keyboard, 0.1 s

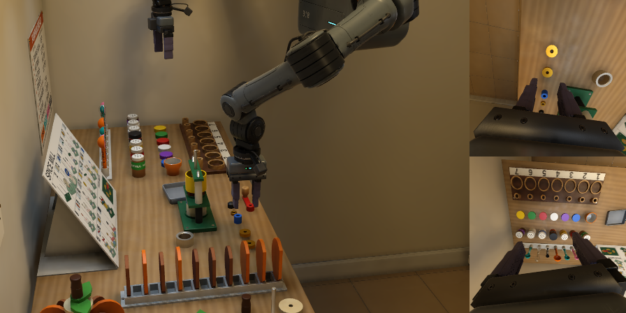R -235 524 2088, 0 100 0, 41 0 -91, 94. L 36 765 1465, -1 100 0, -98 -1 -19, 42. Base. Camera 868, 0 40 92, 100 -1 0

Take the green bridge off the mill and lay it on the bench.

L> a3 r24 w2
